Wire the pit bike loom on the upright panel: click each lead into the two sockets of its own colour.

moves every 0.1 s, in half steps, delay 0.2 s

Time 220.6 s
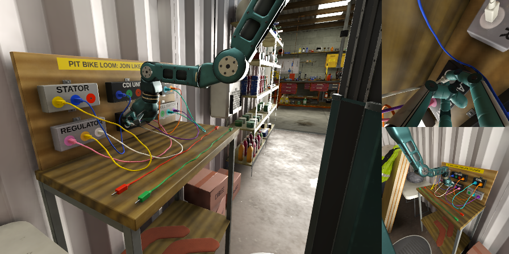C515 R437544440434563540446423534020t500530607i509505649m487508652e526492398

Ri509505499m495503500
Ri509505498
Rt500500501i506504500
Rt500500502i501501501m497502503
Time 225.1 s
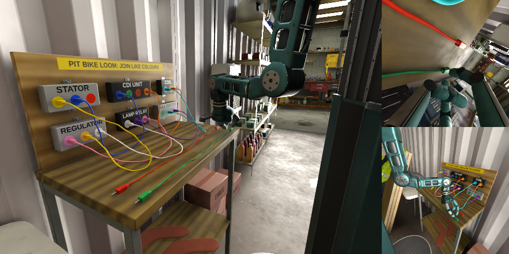C515 R543557472539567563536426556027t500530607i515509653m484509652e560501389

R502518506
R501514504
R502510499
R500504500
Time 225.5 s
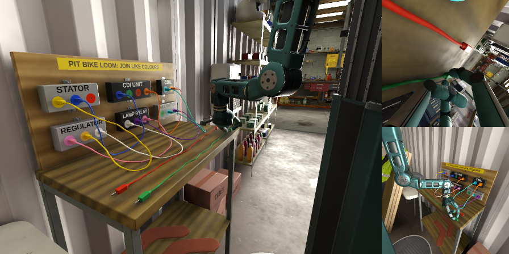C515 R544561474540567563535425556027t500529607i515509653m484509652e559501391

hold
hold
hold
Ri502501500m516491493
Ri483490492
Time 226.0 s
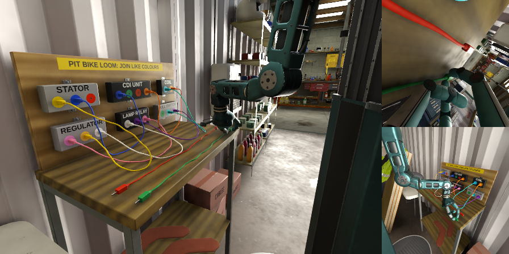C515 R544562474540567563535425556027t500530607i516509653m484509652e559501391

Ri483490491m516491492
Rm516491490
Rm517490488
hold
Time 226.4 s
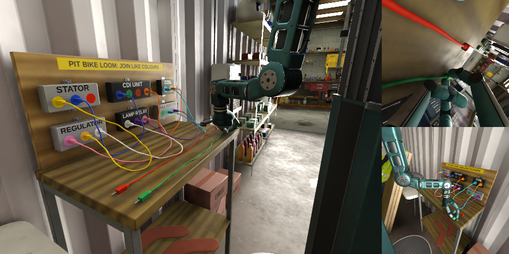C515 R544561474540566563535425556021t500530607i513508652m490506650e559501391

Rt500500499
Rt500500498
hold
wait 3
R499482496499498502500
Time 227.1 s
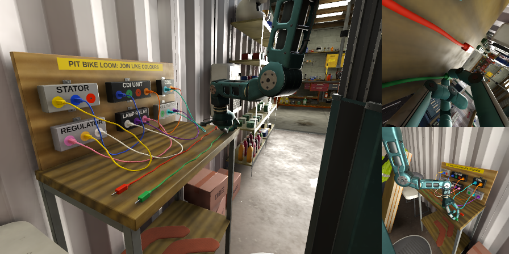C515 R544561474540566563535425556021t500530605i514508652m491505650e559501391

R497462490499494502500
R495448476500482500500
R491444461500468500500
R483454455500458500500
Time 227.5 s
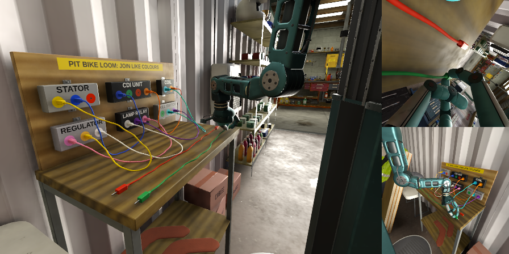C515 R543555472536567565533426559020t500529605i514508652m491505650e561501387

R472468460502452499500
R464480469502450499500
R460488476500450500500
R456492486500448500500
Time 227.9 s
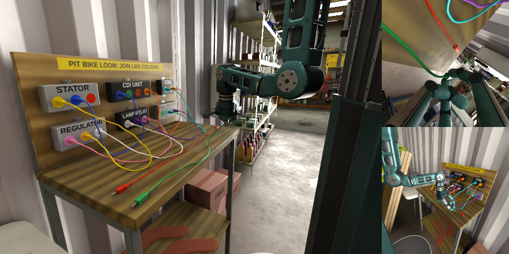C515 R537547464513567573512426566020t500530605i514508652m491505650e567501378

R454492493500448500500
R449494505500450500500
R445496518500450500500
R437500535500450500500
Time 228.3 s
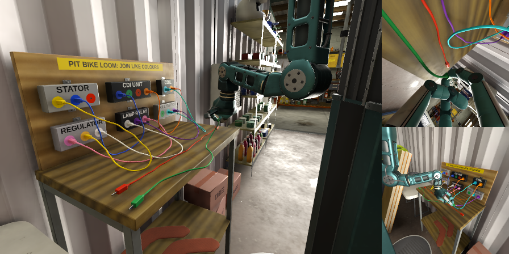C515 R526546462485567573487426566020t500530605i514508652m491505650e567501376

R430502546500448500500
R420502553500448500500
R410500554500450500500
R402496550500450500500
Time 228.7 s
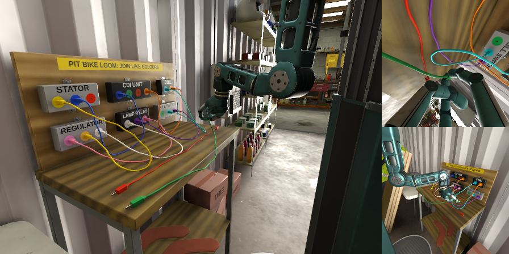C515 R511546471460567563464426557020t500529605i514508652m491505650e560501388

R400492542500450500500
R400486536500454500500
R405486532500462500500
R419490528500474500500
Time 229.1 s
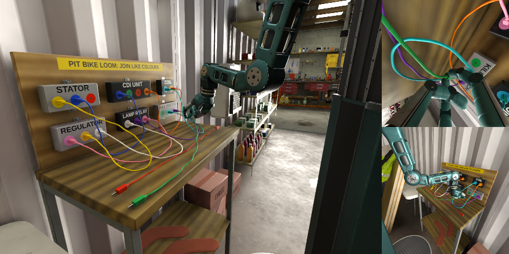C515 R490545480441567545447426541020t500530605i514508652m491505650e550497405

R435494526500484500500
R454498520
R469500515
R486500508
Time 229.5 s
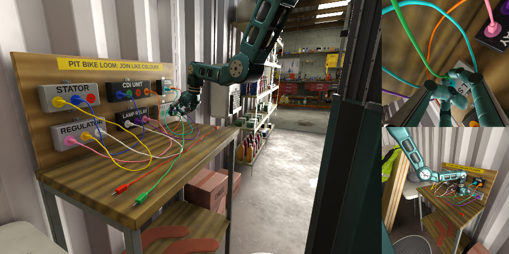C515 R476543486435567537442426533020t500529605i514508652m491505650e540492416

hold
hold
hold
hold
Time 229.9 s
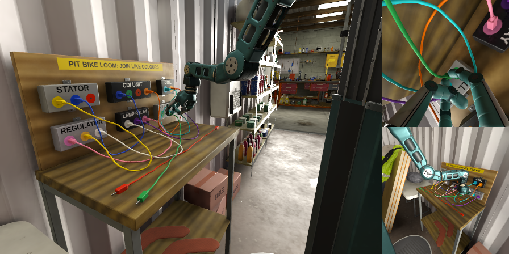C515 R474543487435567537442426533020t500530605i514508652m491505650e539490417

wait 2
R499502502500492500500
R495502504501484502500
R493500506501480502500
R494500508502482501500
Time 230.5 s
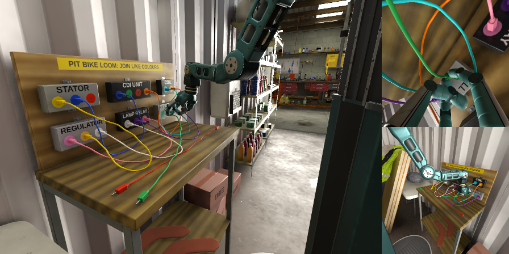C515 R474544487433567534441425530020t500529605i514508652m491505650e539490419

R494500508502488499500
R493500504500496500500
R489498505
R488500503
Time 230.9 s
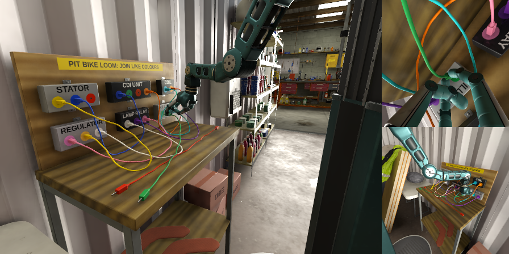C515 R472544488430566528439425524020t500530605i514508652m491505650e538488421

R485500506
R484500509
R479500513
R473500514
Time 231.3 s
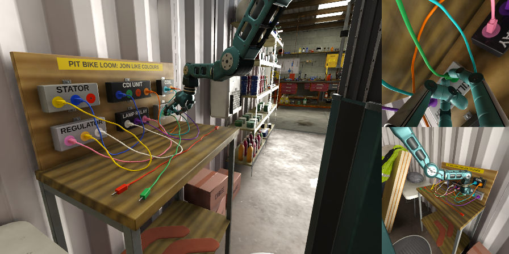C515 R470544489430566528439425525020t500530605i514508652m492505649e536486423

R471502515
R469500515
R476502511
R479500508
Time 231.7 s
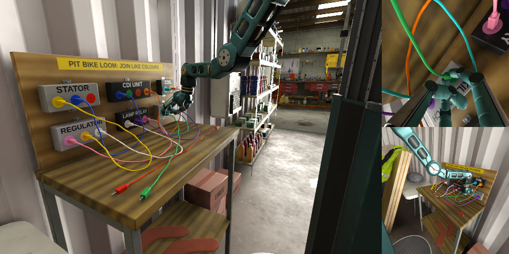C515 R468544491431566528438425525020t500529605i515509652m493504648e533483426

R487500504
R494498500t500500501
hold
R494498502t500500502
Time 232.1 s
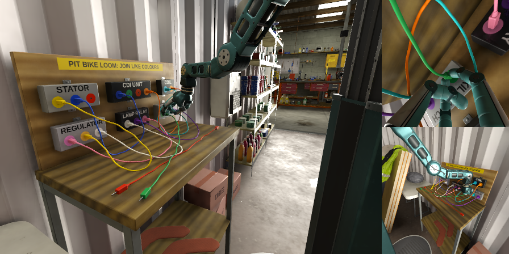C515 R468544491430566528439425525020t500530605i515509652m493504648e534484425

hold
hold
R496500499
R499500498
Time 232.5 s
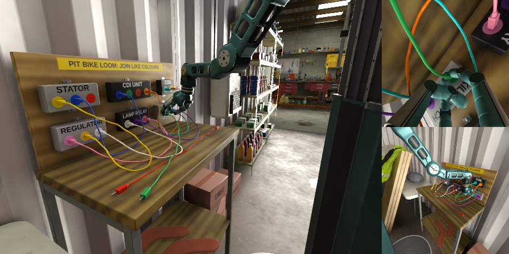C515 R468544491430566528439425525020t500530607i515509652m493504648e534484425

hold
hold
Rt500500498i502501499m498501499
Rt500500499i507504500m491505499
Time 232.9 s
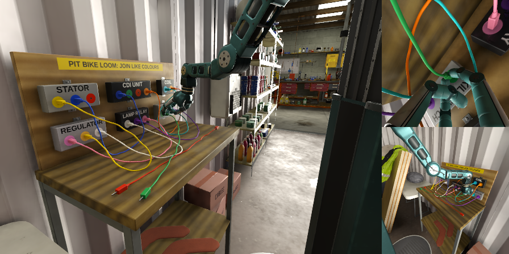C515 R468544491430566528439425524021t500530607i515509652m493504648e534485425

Ri510506500
Rt500500501i509505500m491505498
Ri501500500m490506502
Ri496498500m495503504
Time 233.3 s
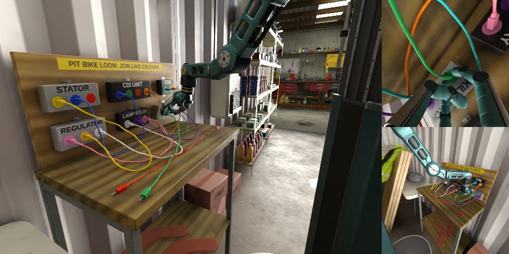C515 R468544491430566528439425524033t500530606i524514652m485509647e534485425

Ri494497500m499500504
Rm502499503
Rm502499502
hold
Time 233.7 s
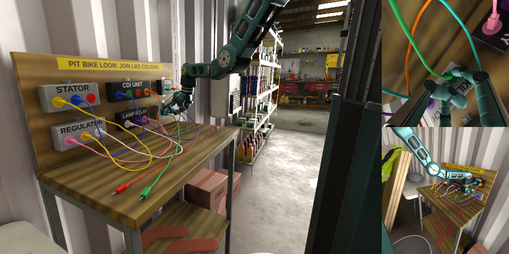C515 R468544491430566528439425524033t500530606i520511652m480511651e534485425

hold
R503500497500502500500
R507502494500506500500
R509502489499512498500
R511502486499514498500
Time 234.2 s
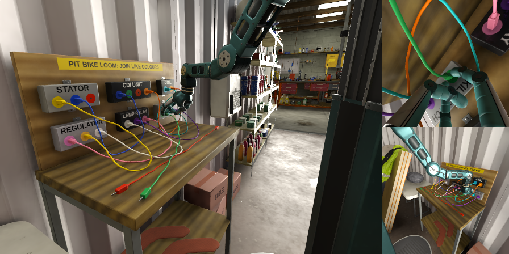C515 R468544490431566529439425525032t500530606i519511652m481511652e535486424

R511502486499512498500
R509502489500510500500
R508502493498508501500
R505502496498506501500
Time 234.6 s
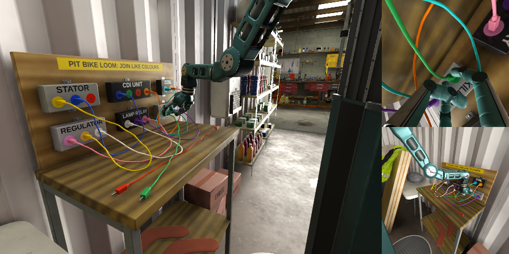C515 R470545488434567535441426531032t500530606i519511652m481511652e537489420

R502500499500504500500
hold
hold
Ri491495500m509495500
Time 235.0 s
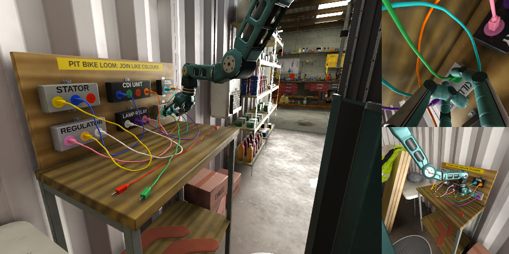C515 R471545487435567537442426533032t500530606i519511652m481511652e537489419

Ri485491495m515491495
Ri484491493m516491493
Ri484491491m514492492
Ri482490488m517490488
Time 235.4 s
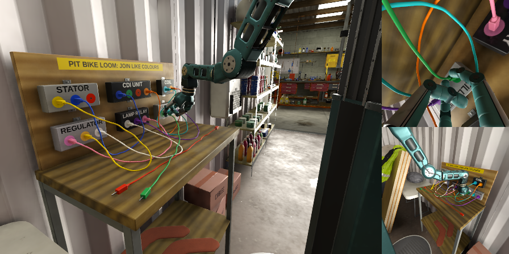C515 R471545487435567537442426533019t500530606i511506651m490506651e537489419

Rm518490488
hold
Rt500500499
Rt500499498
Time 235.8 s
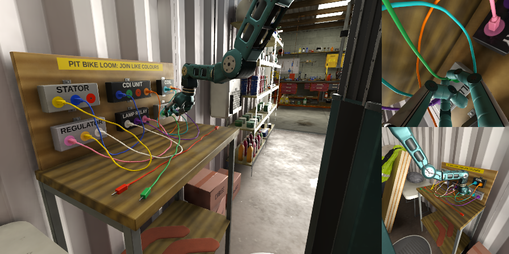C515 R471545487435567537442426533018t500529604i510506651m490506651e537489419

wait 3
R499498502
R497498505
R490498509
R481498514
R475498516
R472496517
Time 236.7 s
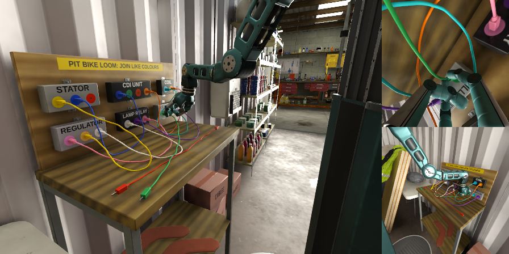C515 R471545488436568536441426534018t500529605i511506651m490506651e536488420

hold
R495506504500500500500
R500508500
hold
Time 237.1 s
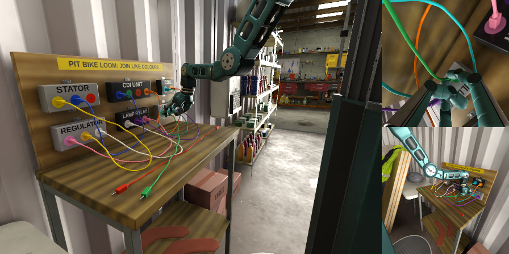C515 R470545489436567536442426534018t500529604i511506651m490506651e535487421

Rt500501501
hold
Rt500501502i486492491m514492491
Rt500500501i509505499m491505498
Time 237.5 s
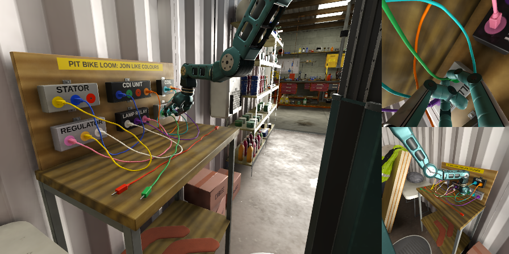C515 R470545488436567536442426533019t500529605i511506651m490506651e536488420

Rm491505499
Rt500500499i509505499m491505499
Rt500500498i506503501m493504501
Ri499500502m500500502
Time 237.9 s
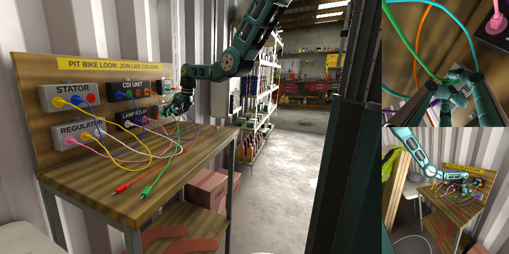C515 R470546489436568536441426534028t500530606i516509650m484509649e535488421

Ri497498503m502499503
Rt500500501m504498503
hold
Rt500500502
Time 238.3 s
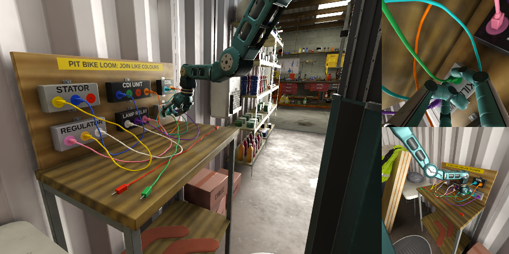C515 R470546488436568536441426534030t500530604i518510652m482510651e535488421

hold
hold
hold
R502498499
R514488492
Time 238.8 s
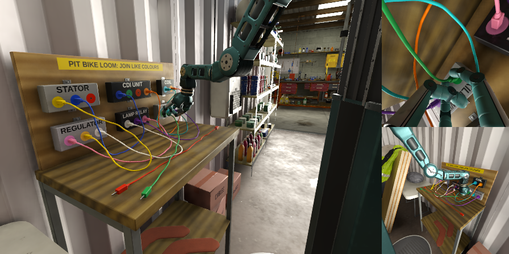C515 R470546489436568536441426534027t500530607i516509653m484509653e535488421

R530478483
R556476469500498500500
R577480456500496500500
R596490444500492500500
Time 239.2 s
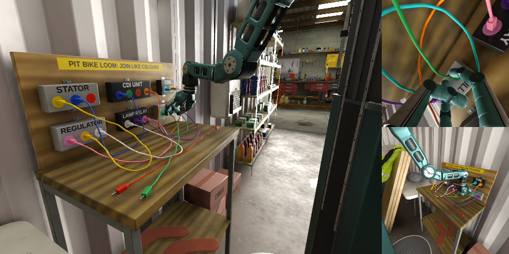C515 R476542485436568536441427534027t500530607i516509653m484509653e540491416

R605496440501488502500
R609500439501486502500
R609500437501482502500
R605500433500474500500
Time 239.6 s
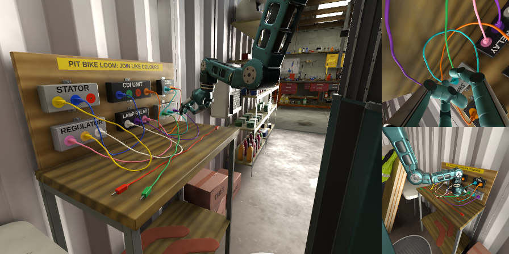C515 R497541473433567531439426529027t500530607i516509653m484509653e554499401

R600500429501468502500
R575500413501462502500
R546500393499456502500
R513502381500452500500
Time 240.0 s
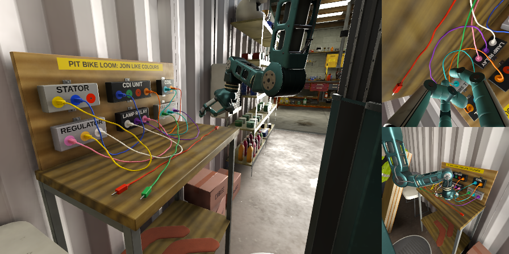C515 R516540456427566516436425515027t500530607i516509653m484509653e562501386

R492504379500452500500
R471506381499450502500
R462508386499448502500
R455510388499448502500
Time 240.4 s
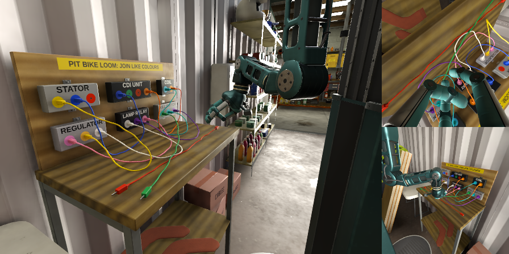C515 R515541430425566490435425492027t500530607i516509653m484509653e566501373

R449510392498448501500
R444514394498448501500
R438518397499448502500
R435520398499448502500
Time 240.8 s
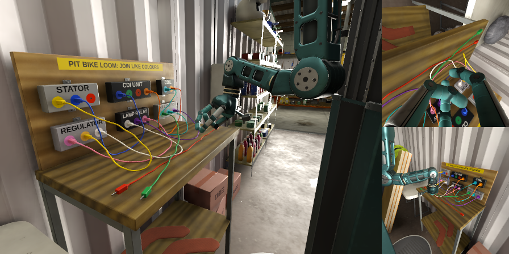C515 R505543407434565463442424469027t500530607i516509653m484509653e572500371

R431522401499448502500
R429526402496448501500
R427526403496448501500
R431526406498452501500
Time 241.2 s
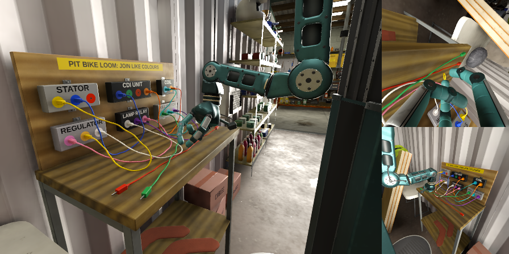C515 R491548385452564440459423451027t500530607i516509653m484509653e569501380

R437524414499458502500
R447520428499466502500
R458514442498472501500
R469510457498480501500
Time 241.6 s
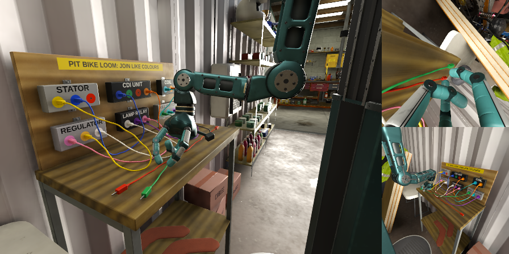C515 R479553367472563427476422442027t500530607i516509653m484509653e555501385

R477508471500486500500
R487504485
R496500495500498500500
hold
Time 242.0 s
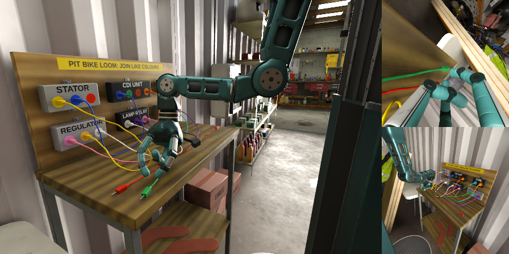C515 R474555360481563425483422440027t500530607i516509653m484509653e547500385

R501500502
R498502501
R496506493501500502500
R494512485
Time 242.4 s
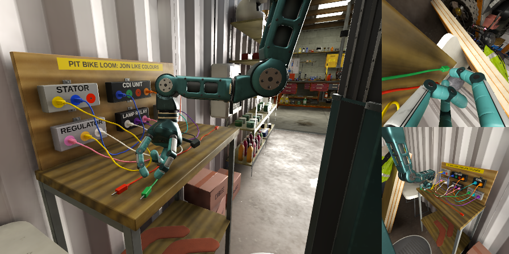C515 R474555360481563424483422440027t500530607i516509653m484509653e547500385

R492520481501500502500
R492522481
R496520487
R498518492
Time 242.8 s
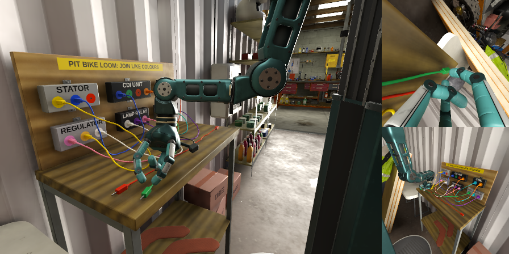C515 R472558357480563425484422439027t500530607i516509653m484509653e546500384

R499514496
R498510499
hold
hold
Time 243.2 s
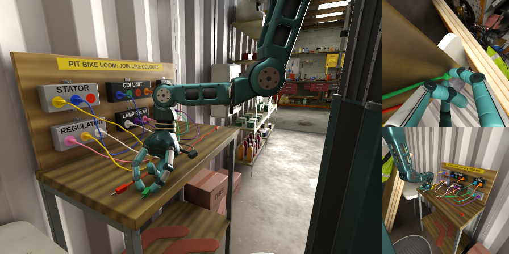C515 R472561356480563425484422440027t500530606i516509653m484509653e545500384

hold
hold
Ri491495500m508495500
Ri484491492m517490492
Ri483490491m517490491
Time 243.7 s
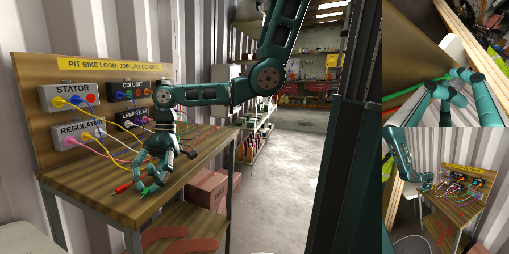C515 R472562356480563425484422439027t500530606i516509653m485509653e545500384

Ri481489488m519489488
Ri481489488m519489488
hold
hold
